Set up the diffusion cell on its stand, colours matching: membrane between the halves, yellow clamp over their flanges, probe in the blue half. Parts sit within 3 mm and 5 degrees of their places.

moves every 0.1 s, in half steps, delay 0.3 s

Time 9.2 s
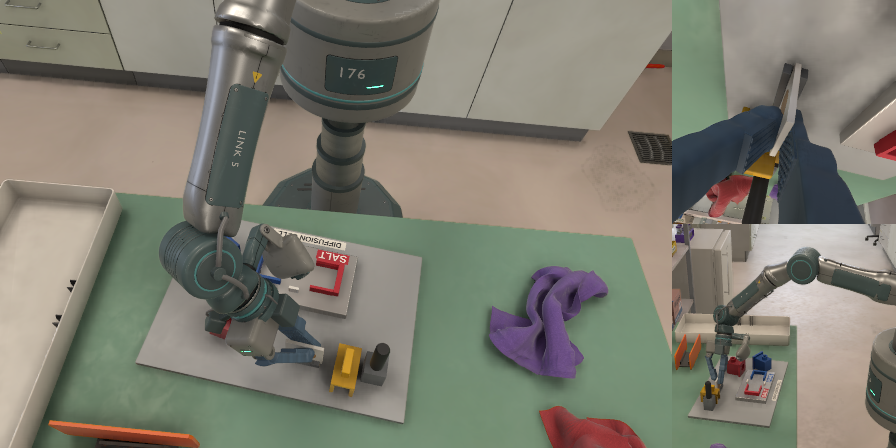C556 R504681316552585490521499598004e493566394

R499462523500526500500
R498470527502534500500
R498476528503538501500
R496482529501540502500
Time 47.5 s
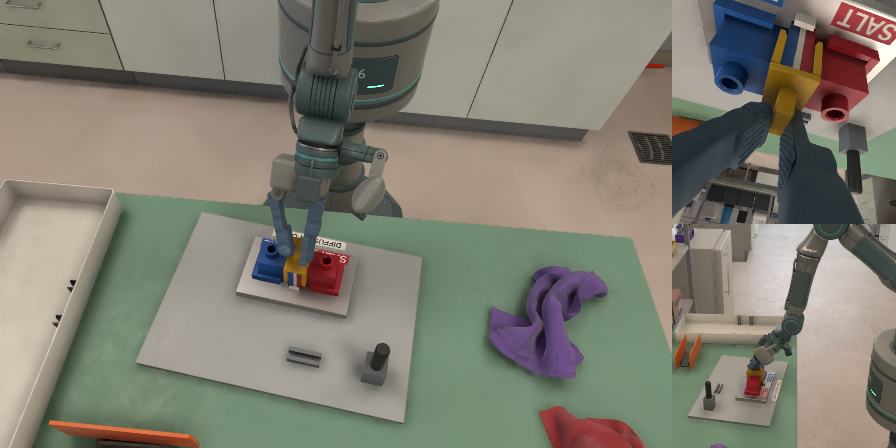C556 R498666346490581442598499481012e510523410

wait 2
R500516502
R500506502
R500498502
R501492504
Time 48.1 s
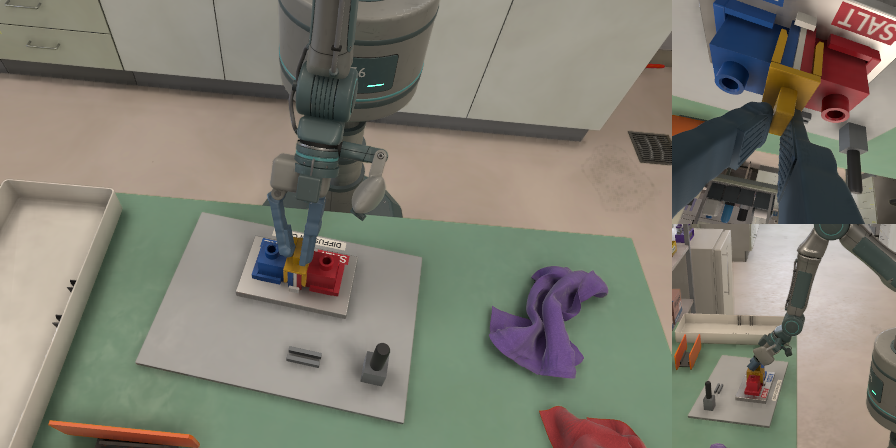C556 R498666346489580441598500481012e510523410

R501490504
hold
hold
hold
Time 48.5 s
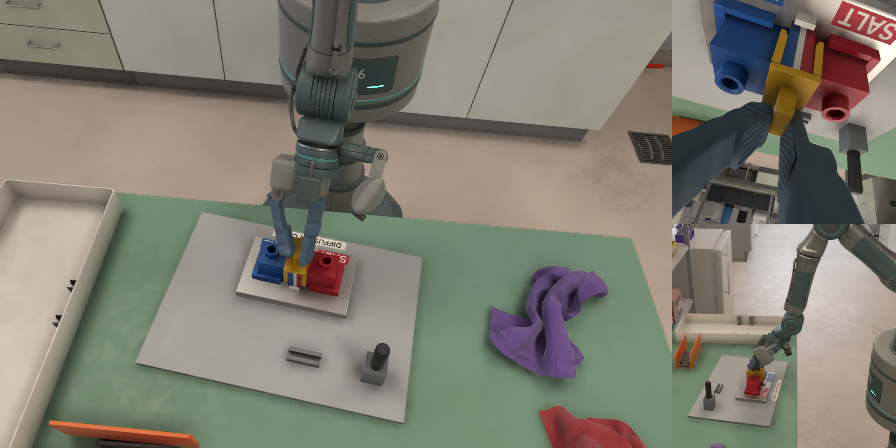C556 R498666346490581442598499481012e510522411

R502500502
R502504502500500500518
R502504502
R502500502
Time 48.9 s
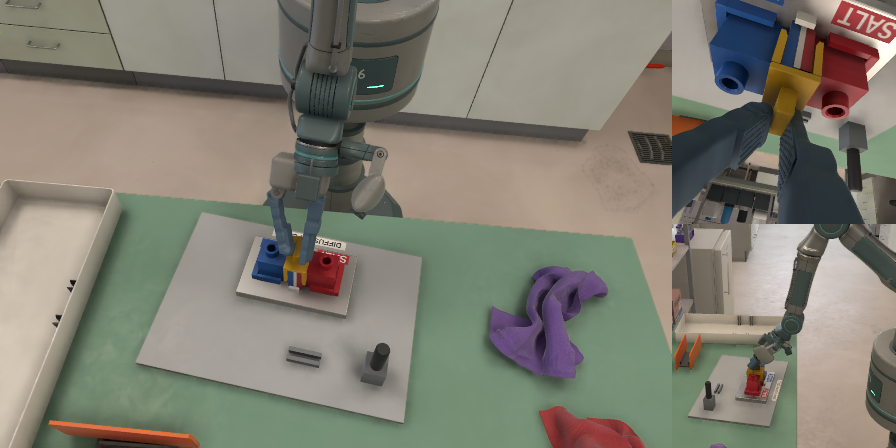C556 R498666346490581442598499481012e510522411

hold
hold
hold
hold
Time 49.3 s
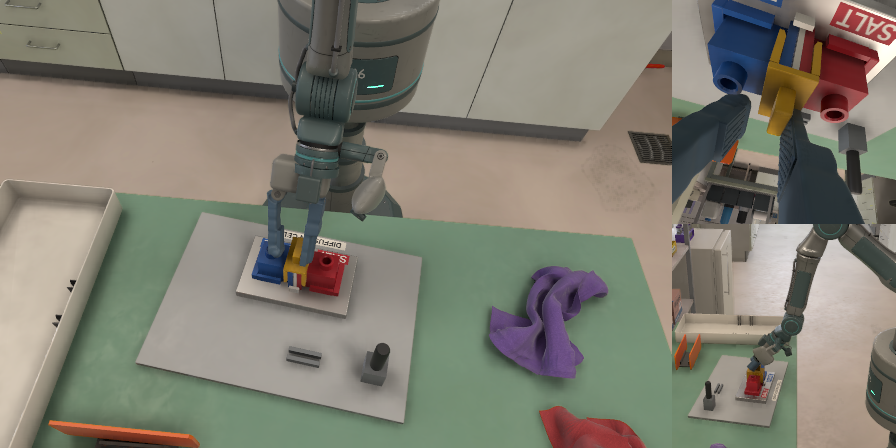C556 R499667346490581442598499481030e510523411

hold
R507482513
R515464522500498500500
R530446516497492496500
R543442500495486493508
R556454471495478487500
R563468446499470484500
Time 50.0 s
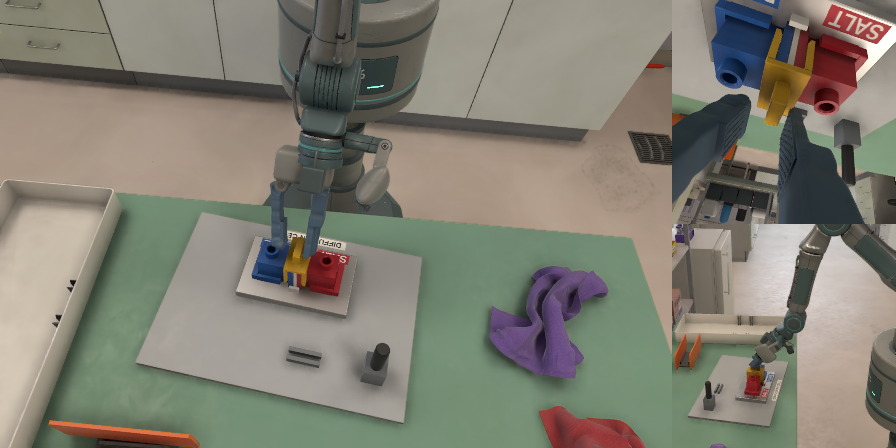C556 R500662348490581442598499482030e511520413

R563482430502464487500
R562488430505462493500
R559494431506464501500
R557498431504466508500
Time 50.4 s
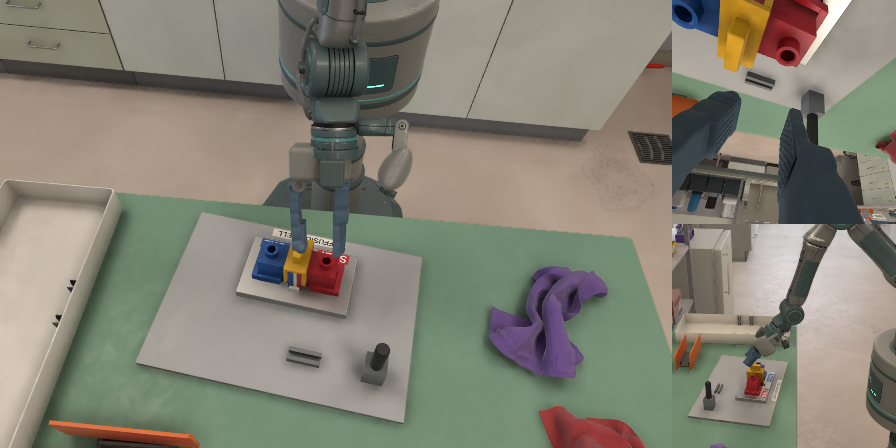C556 R512654341508580440600490499038e513514418

R551502435504468512500
R544508442503472514500
R533512455501480514500
R522512471501486511500
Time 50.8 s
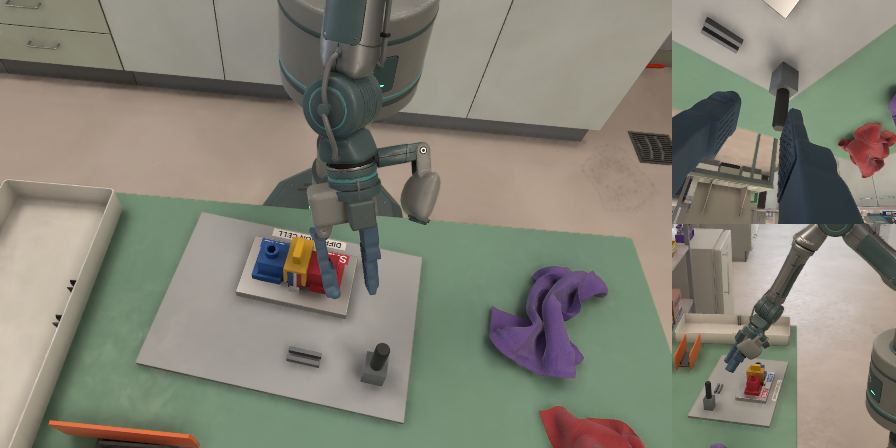C556 R525654325520583448596493526038e516521412

R511506487500492506500
hold
hold
hold
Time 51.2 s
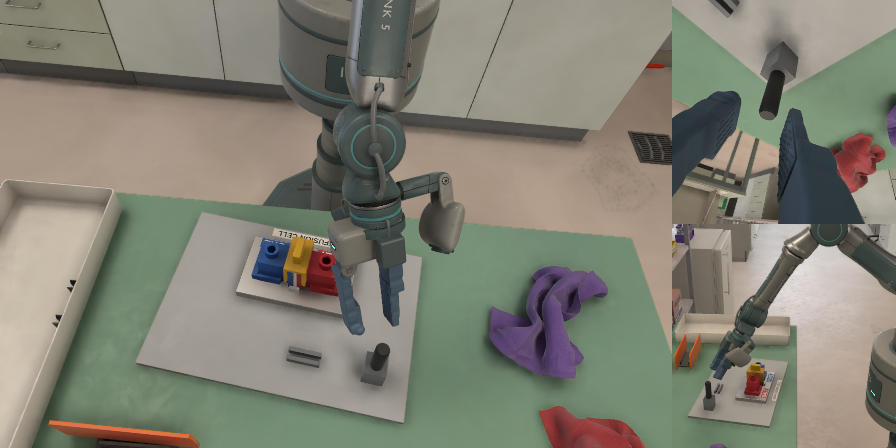C556 R530656317519585451593500536038e519525408

R501500503
R503510497
R504526489
R508542480
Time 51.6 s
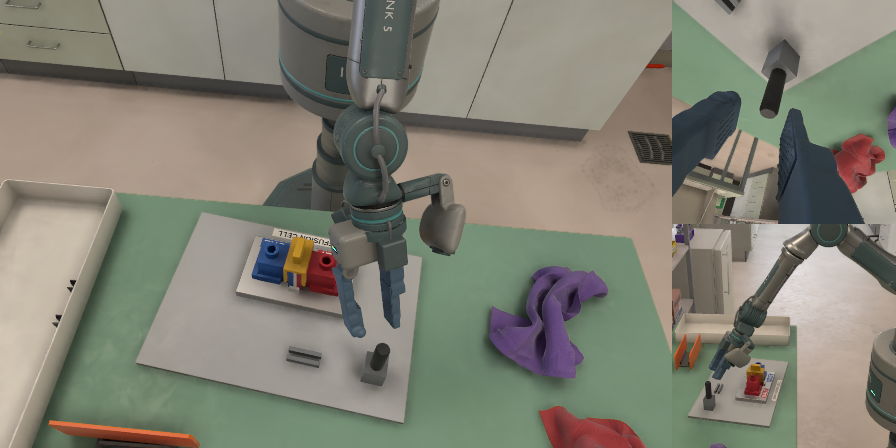C556 R530657317519585451593500537038e520525407

R509550473
R508546473
R506534479
R503520486
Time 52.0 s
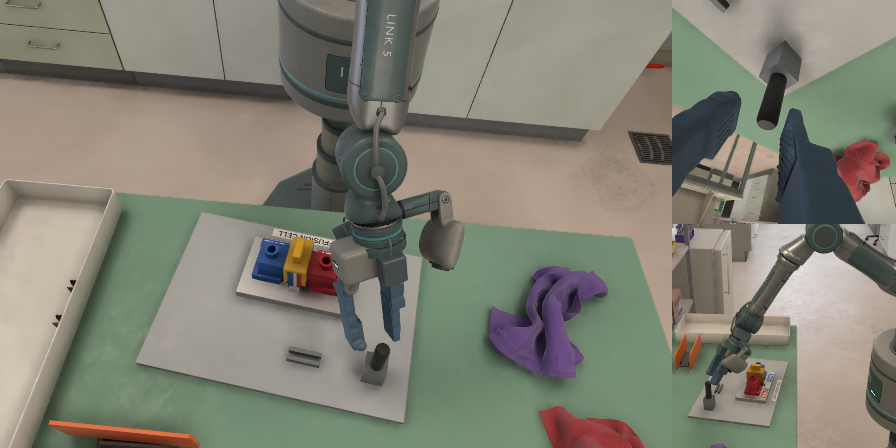C556 R531664313519585451593500537038e520533402

hold
hold
hold
R500498504500500500472
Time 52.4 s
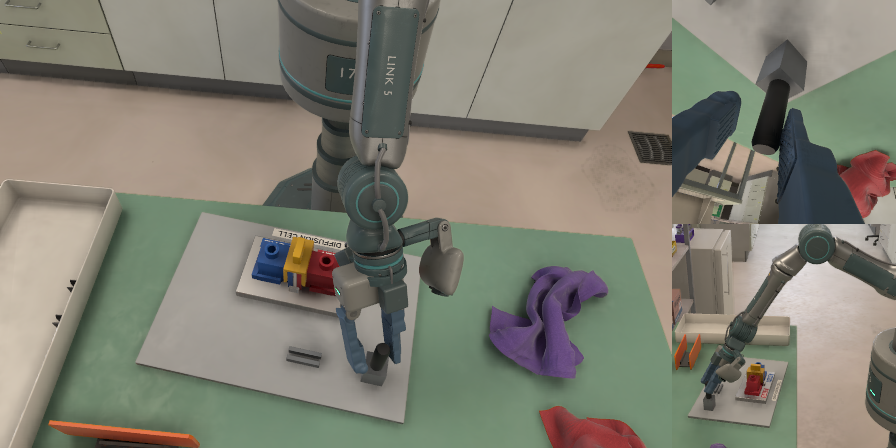C556 R532670309519585451593500537038e521538399

hold
hold
hold
hold
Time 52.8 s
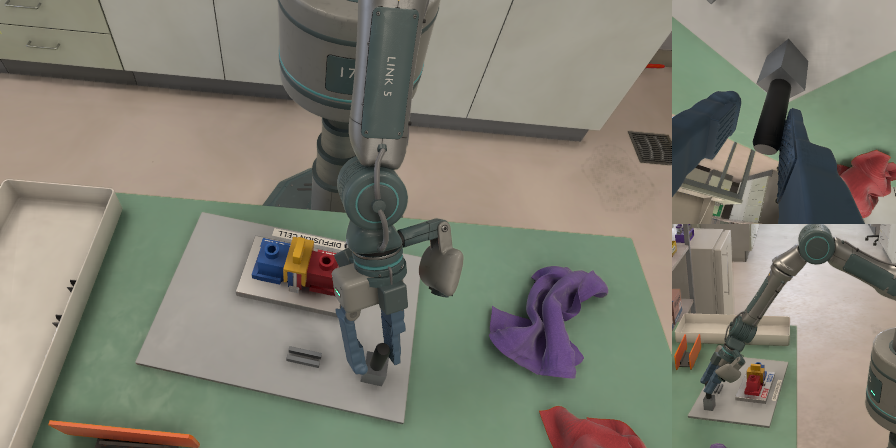C556 R532670309519585451593500537038e521538399

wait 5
R500500506
hold
hold
hold
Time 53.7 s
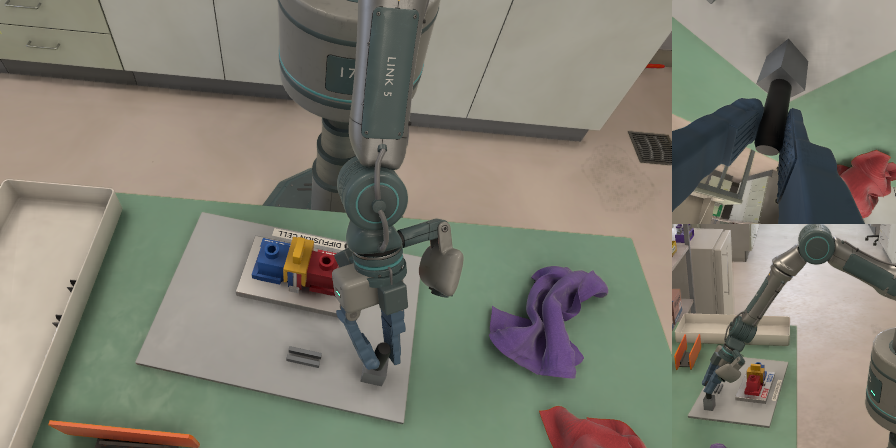C556 R532670309519585451593500537020e521538399

R500480504
R499458504
R490430504
R477420510
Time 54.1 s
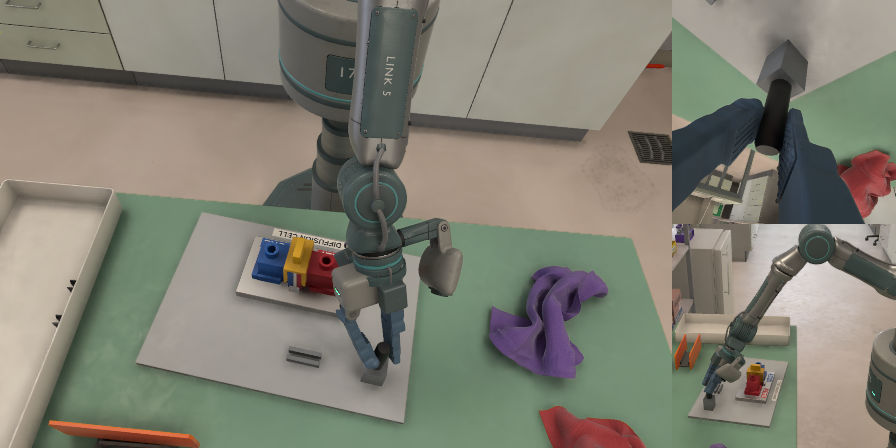C556 R531670309520585451593500537020e521538400

R447428526500504500500
R419444548502506501500
R407458563501508498500
R408466571500508500500
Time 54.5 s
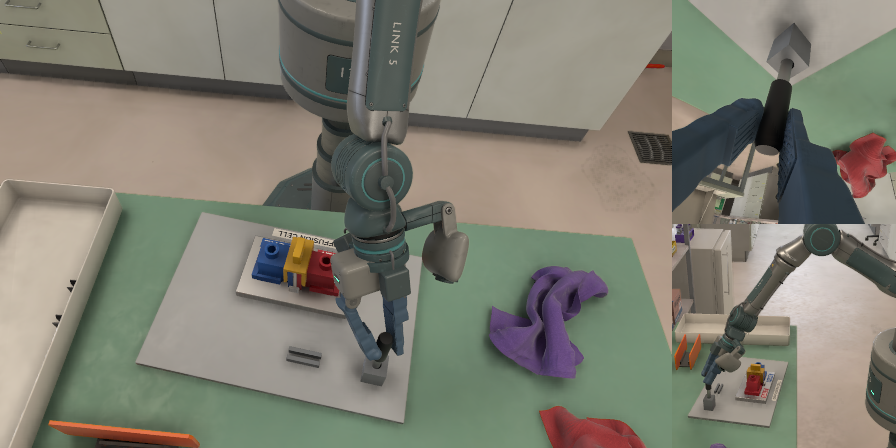C556 R530658309520585451593499537019e519530404

R414474578500508500500
R418478582502508501500
R420484588502508501500
R425488590502508501500
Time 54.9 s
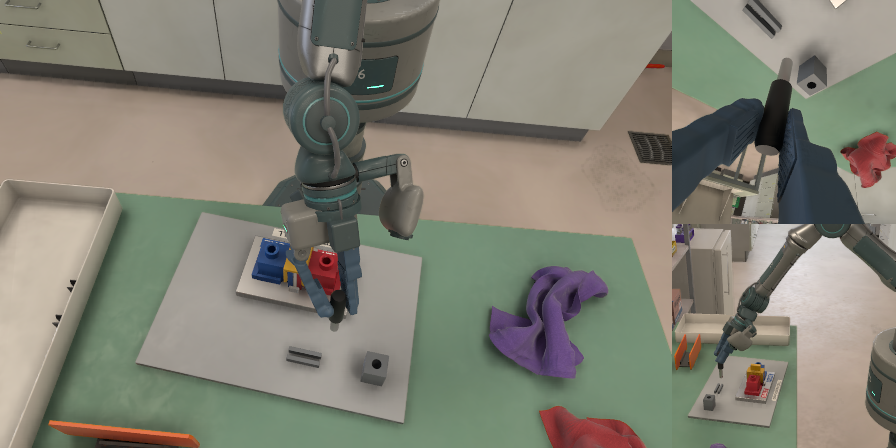C556 R512649320518585450595499532019e511520413

R438496588500508500500
R453504583500506500500
R477512566502506500500
R495514546
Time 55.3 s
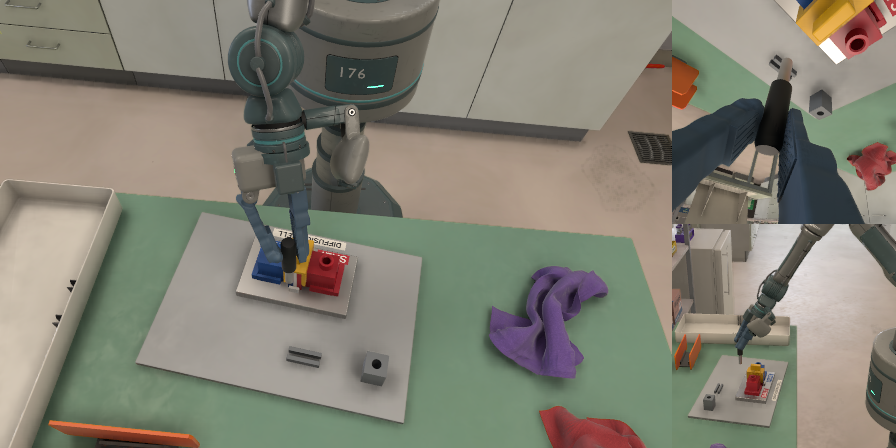C556 R494645340515585449596499526019e501510425

R505510524
hold
hold
R502498502
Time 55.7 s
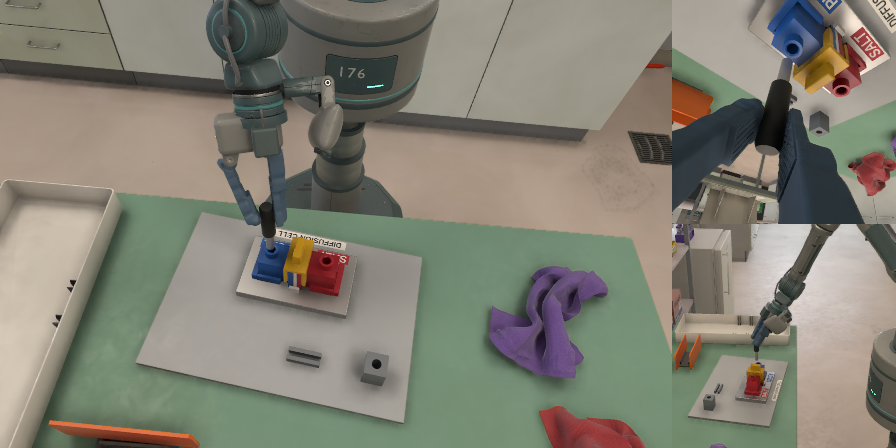C556 R489647351514585449597498523019e498509428

R503500503
R503508503
R504514501500500502500
R502516500
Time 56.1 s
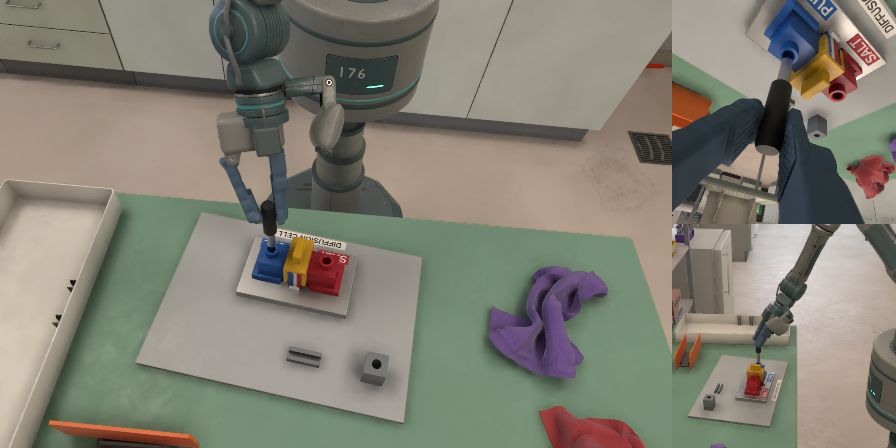C556 R490648352514585450597498523019e498509428

R502514500
R502514502
R501518502
R501526502
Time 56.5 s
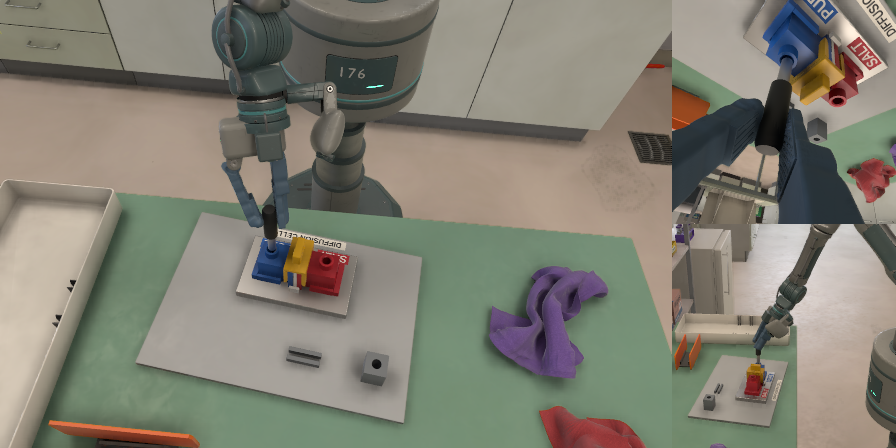C556 R490650351513585450597499523019e498510426

R502532502
R503534503
R503528503
R502516502
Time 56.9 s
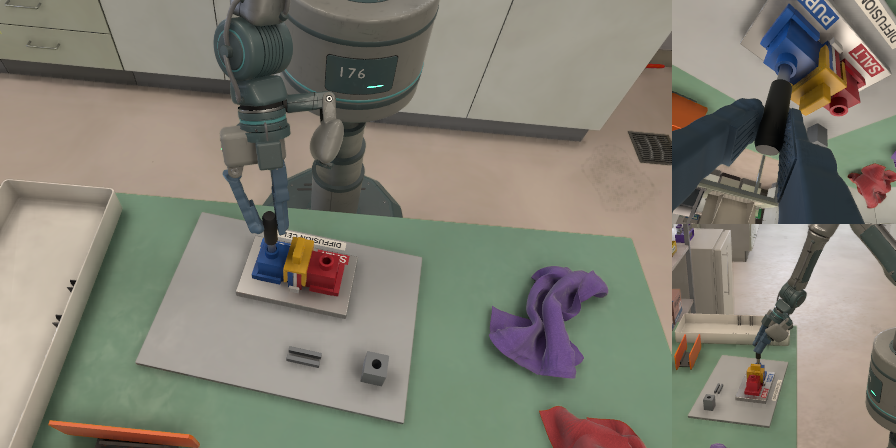C556 R490656351513585450597499523019e496515422

R501504502
hold
hold
R503500503500500500519
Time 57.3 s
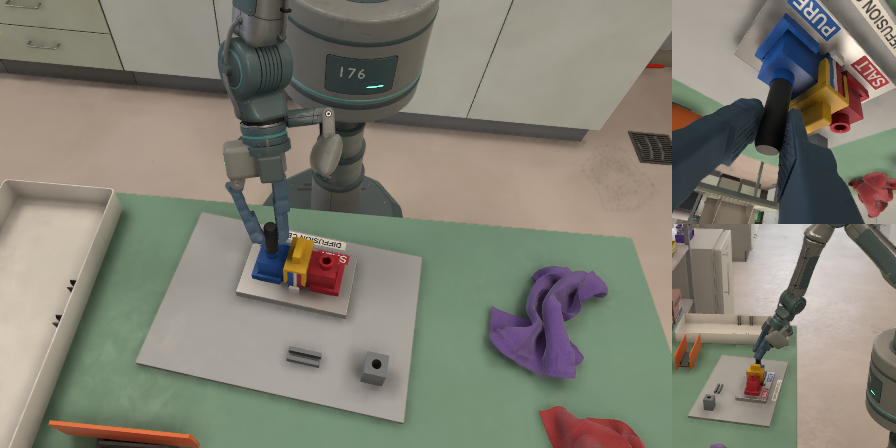C556 R490661351513585449597499523019e495517419

hold
hold
R503498503
hold
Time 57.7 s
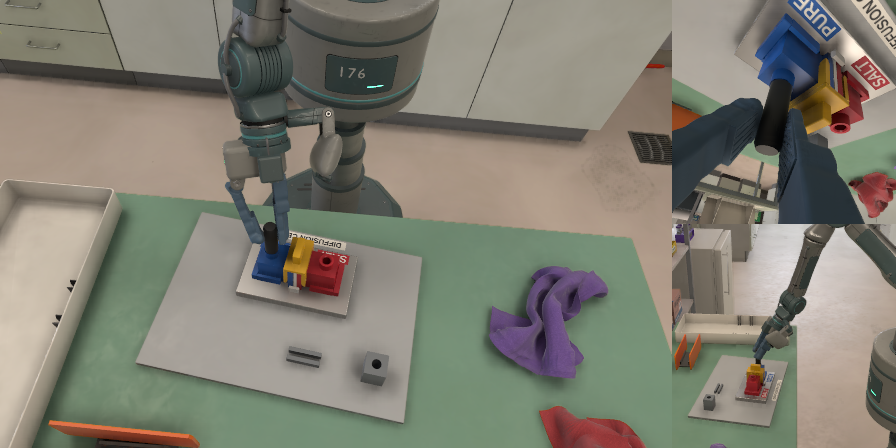C556 R490661351513585449597499523027e495518419

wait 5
R502496500
hold
hold
R503498503
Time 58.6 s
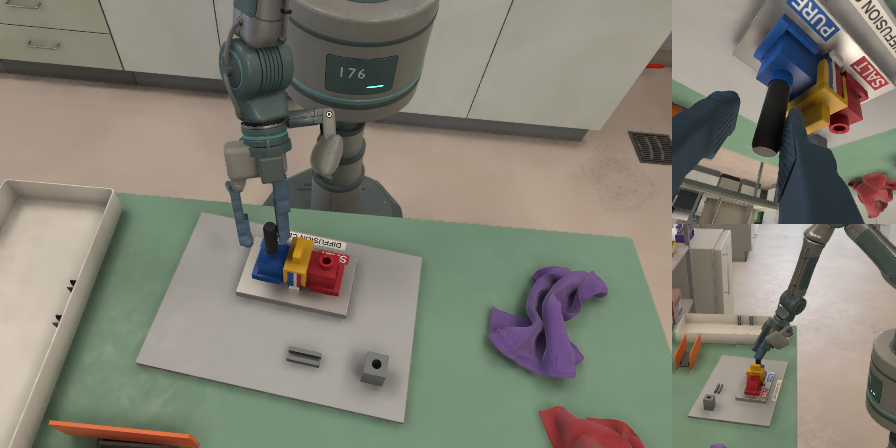C556 R490661351513585449597499523038e495518419

hold
R503496505500500500522
R504484511
R503468521498502500500
R499448531498504502500
R496436544497504503500
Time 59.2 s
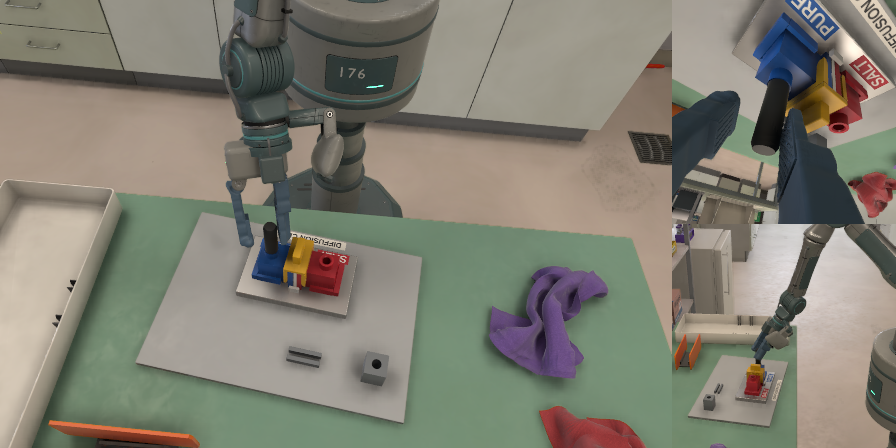C556 R490660352513585450597499523050e496517420

R488440563
R484456582500498500500
R482478586
R484490578502498499500
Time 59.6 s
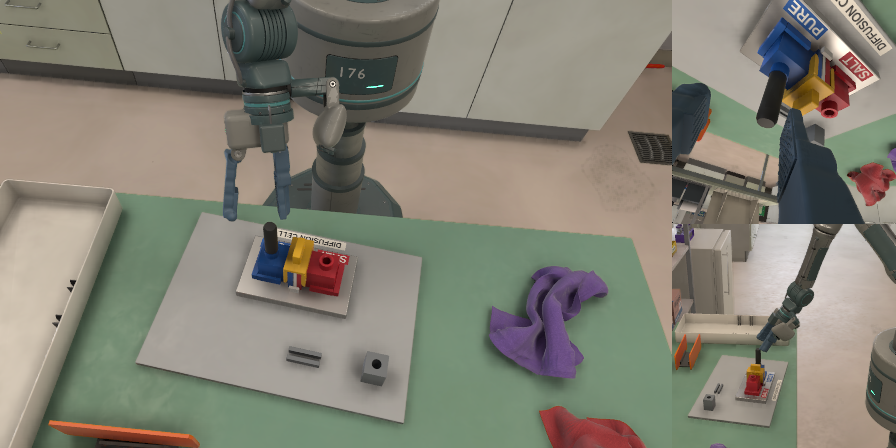C556 R490650358511585448598501521060e498510427

R487498563504498499500
R492496545
R498496524
R502498511
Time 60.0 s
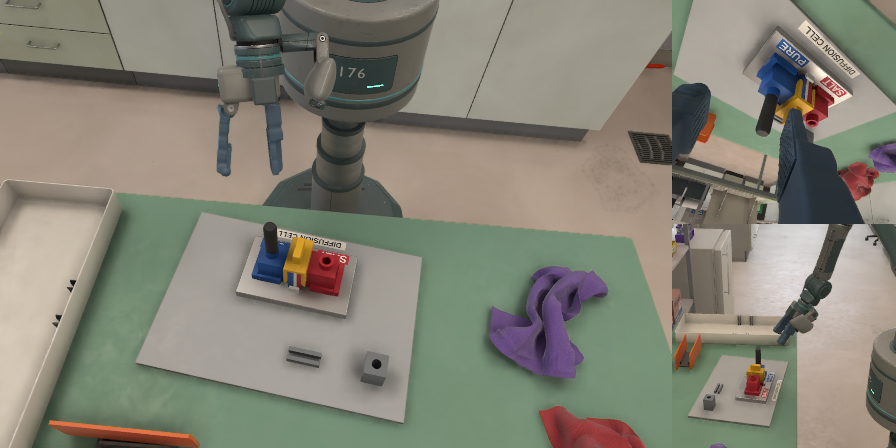C556 R485646376512585449597500523060e495502439

hold
hold
hold
hold
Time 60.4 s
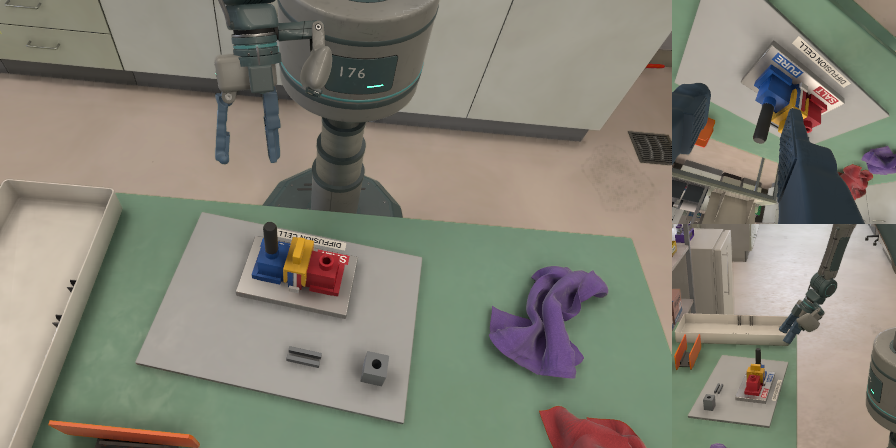C556 R485646379513585449597499523060e494501441

hold
hold
hold
hold
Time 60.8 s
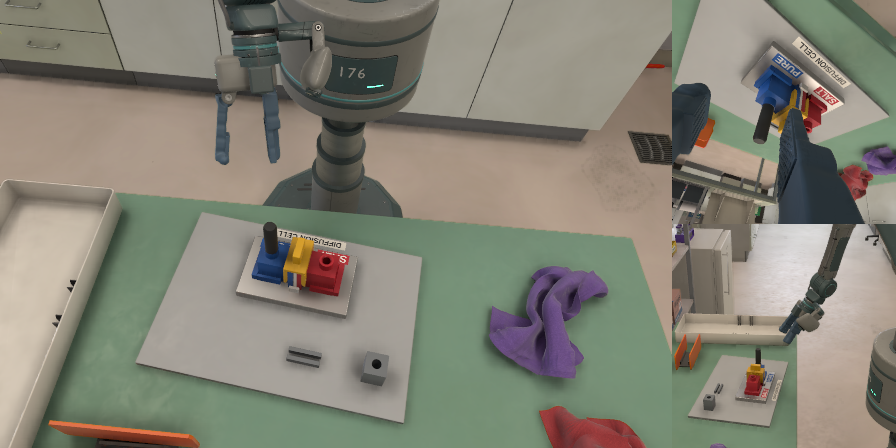C556 R485646379512585449597499523060e494501441

hold
hold
hold
hold
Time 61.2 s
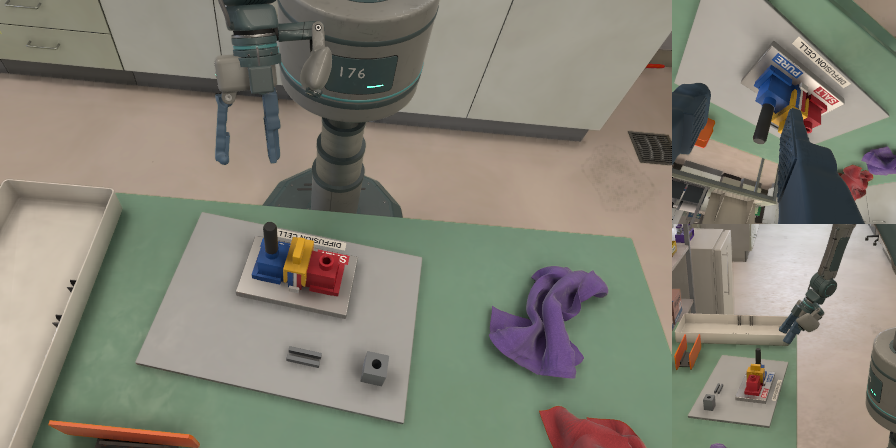C556 R485646379512585449597499523060e494501441

done
